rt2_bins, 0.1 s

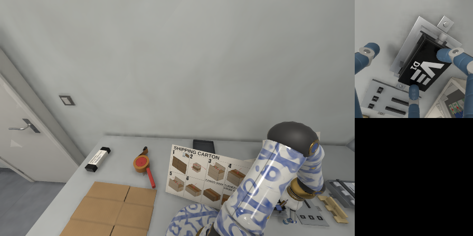R 182 -395 907, 1 -1 -100, 98 -18 1, 86, tips 0 -63 146, 40 23 145, -38 22 146. Base. Camera 26 142 1631, 80 -10 -60, -13 -99 0

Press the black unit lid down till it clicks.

0 128 128 128 128 128 128 100 128 128 128 128 128 128 128 128 128 128 128 128
